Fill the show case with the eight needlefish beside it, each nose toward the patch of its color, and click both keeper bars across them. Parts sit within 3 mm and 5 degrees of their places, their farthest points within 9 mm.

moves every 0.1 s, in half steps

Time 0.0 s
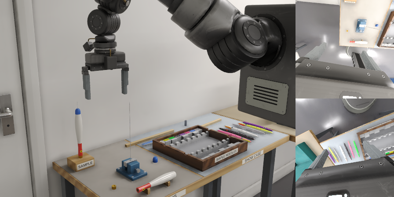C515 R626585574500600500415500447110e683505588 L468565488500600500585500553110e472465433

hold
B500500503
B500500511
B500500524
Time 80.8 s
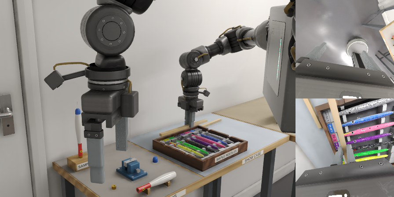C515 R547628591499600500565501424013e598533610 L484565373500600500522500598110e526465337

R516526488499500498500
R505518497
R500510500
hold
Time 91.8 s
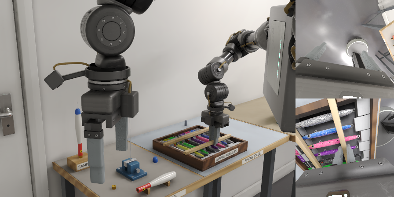C515 R568637567499600500565500424013e602537609 L484565373500600500522500598110e525464337

R500526500
R500528500
R498528501
hold
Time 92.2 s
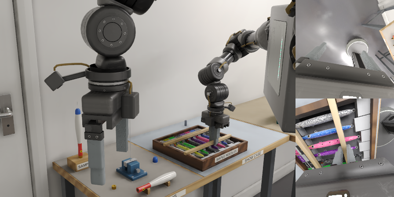C515 R568637567500600500565501424013e602538609 L484565372500600500522500598110e525465337

hold
R500516500
R500504500
R498498501
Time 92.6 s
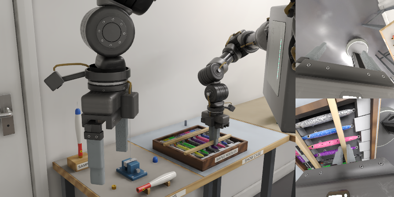C515 R568637567500600500565500424013e601538609 L484565373500600500522500598110e526465337

R498494501
R498492501
hold
R499492498
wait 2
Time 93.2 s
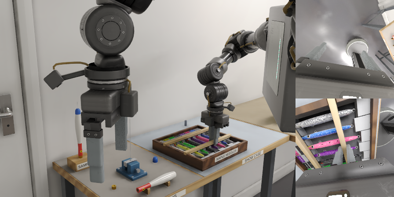C515 R568637567500600500565500424013e601538609 L483565373500600500522500598110e526464337

R499494498501500502511
R499496498
hold
R502500499
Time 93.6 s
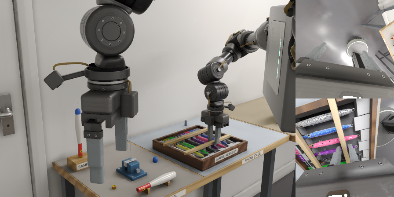C515 R568636567499600500565501424024e601538609 L484565373500600500522500598110e526464337

R501494502
R501482502499500498526
R504458502
R511440507500500500500
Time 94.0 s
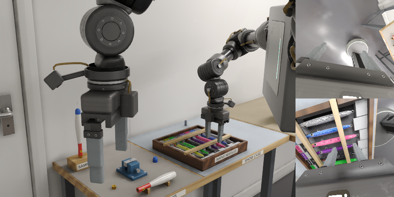C515 R568631567500600500565500424050e602536610 L483565373500600500522500598110e526465337

R527436522
R546444538
R567446556
R576444562
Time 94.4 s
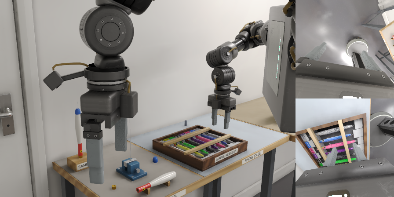C515 R578620575500600500565500424050e617527611 L483565373500600500522500598110e526465337

R565454552
R544468535
R519484517
R504496507
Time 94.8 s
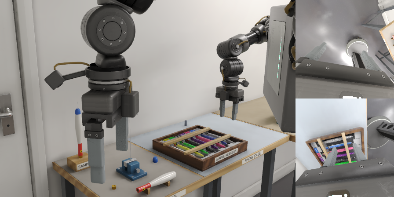C515 R585614581499600500565500424050e634520608 L484565373500600500522500598110e526465337

hold
hold
hold
hold
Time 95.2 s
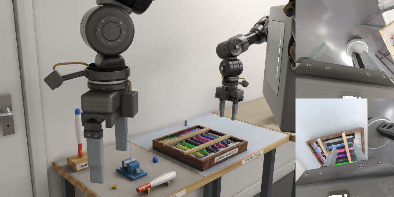C515 R585614582500600500565500424050e634521608 L484565373500600500522500598110e526465337

hold
hold
hold
hold
